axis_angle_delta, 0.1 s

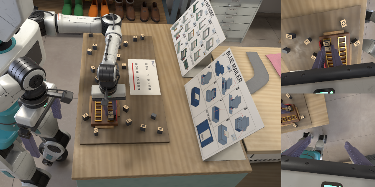R 329 -212 1177, 0 0 -100, 0 -100 0, 128. L 431 83 944, 4 8 -100, -94 -33 -6, 21. Base. Camera 639 -565 1893, -9 64 -76, 96 25 10

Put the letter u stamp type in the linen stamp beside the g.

right position: 0.0 0.0 0.0
left position: -0.1 0.0 0.0; rotation: -0.59 0.81 0.00 0.5; gripper: 3.6
base: 0.0 0.0 0.0
